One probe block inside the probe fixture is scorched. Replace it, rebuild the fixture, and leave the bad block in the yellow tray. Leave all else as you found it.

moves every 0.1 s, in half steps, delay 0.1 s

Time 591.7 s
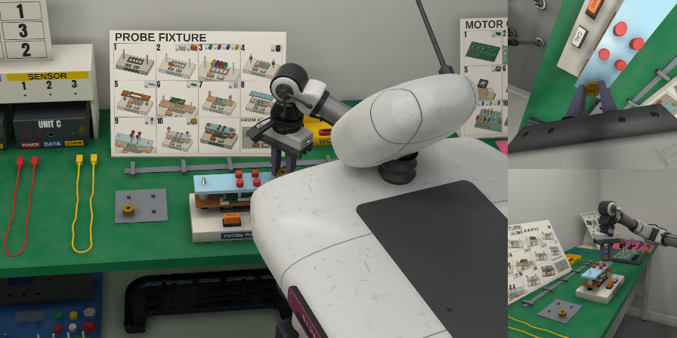C536 R525773616500600500427500569024e601753582

R500500500500580500500
R500500500500580500500
R500500500500580500500
R500500500500580500500
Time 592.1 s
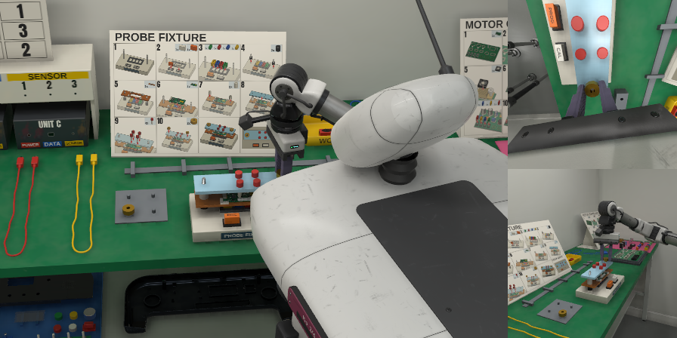C536 R525773615500600500478500598024e601750581

R500500500500582500500
R500500500500582500500
R500500500500580500500
R500500500500580500500
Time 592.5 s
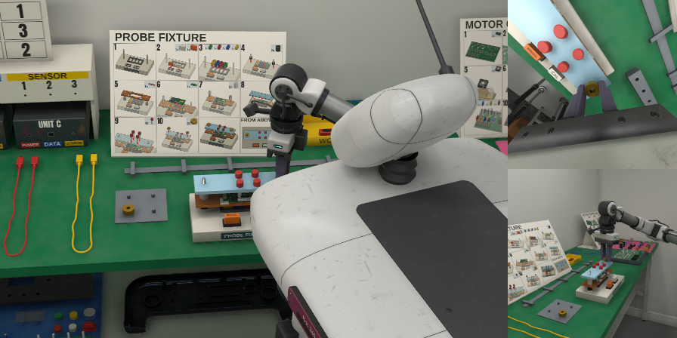C536 R525773615500600500537500593024e602747580

R500500500500580500500
R500500500500580500500
R500500500500582500500
R500500500500582500500
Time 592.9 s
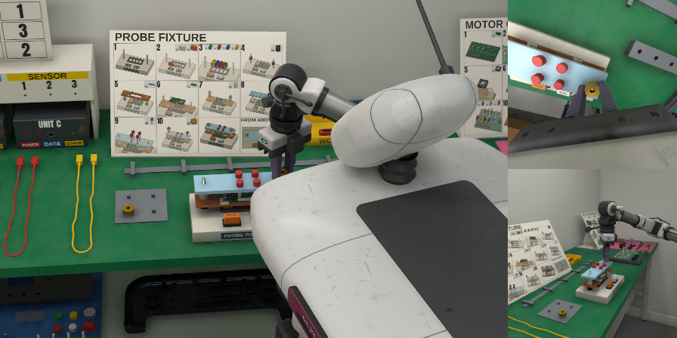C536 R525773615500600500583500556024e603743580

R500500500500580500500
R500500500500580500500
R500500500500580500500
R500500500500580500500
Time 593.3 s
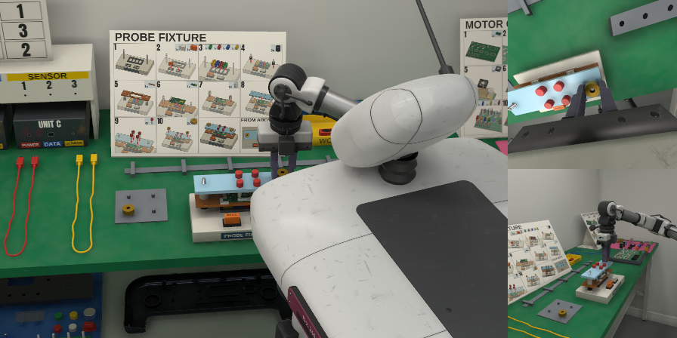C536 R525773615500600500600500499024e604739578

R500500500500570500500
R500500500500542500500
hold
hold
